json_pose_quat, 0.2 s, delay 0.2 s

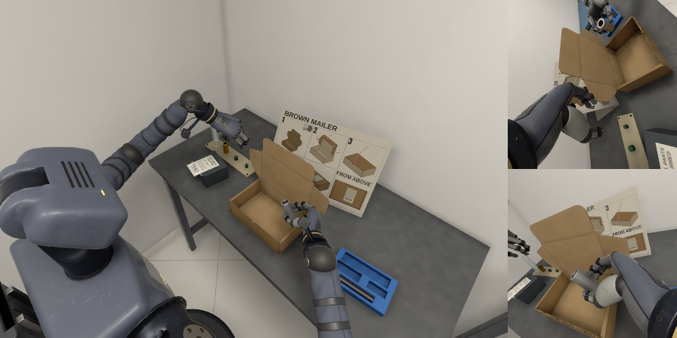R 534 -96 154, 3 85 -52, 100 0 6, 25, tips 15 27 124, 23 67 125, 6 67 125, -10 43 56, -22 42 51. L 594 224 224, 40 13 -91, -32 95 -1, 44, tips 15 -17 124, 24 -76 125, 6 -77 125, -10 -40 66, -22 -39 60. Base. Camera 99 -370 865, 49 50 -71, 70 -71 -1
{"right": {"position": [0.534, -0.096, 0.154], "rotation": [0.327, -0.606, -0.626, -0.366], "gripper": 0.025, "thumb": [0.015, 0.027, 0.124], "index": [0.023, 0.067, 0.125], "middle": [0.006, 0.067, 0.125], "ring": [-0.010, 0.043, 0.056], "little": [-0.022, 0.042, 0.051]}, "left": {"position": [0.594, 0.224, 0.224], "rotation": [0.213, -0.159, 0.963, 0.033], "gripper": 0.044, "thumb": [0.015, -0.017, 0.124], "index": [0.024, -0.076, 0.125], "middle": [0.006, -0.077, 0.125], "ring": [-0.010, -0.040, 0.066], "little": [-0.022, -0.039, 0.060]}, "base": [0.000, 0.000, 0.000]}

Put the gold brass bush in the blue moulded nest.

{"right": {"position": [0.546, -0.174, 0.124], "rotation": [0.238, -0.641, -0.680, -0.264], "gripper": 0.010, "thumb": [0.016, 0.037, 0.122], "index": [0.023, 0.062, 0.124], "middle": [0.006, 0.063, 0.124], "little": [-0.021, 0.041, 0.052]}, "left": {"position": [0.632, 0.300, 0.172], "rotation": [0.210, -0.239, 0.947, 0.054], "middle": [0.006, -0.076, 0.125], "little": [-0.021, -0.039, 0.059]}}
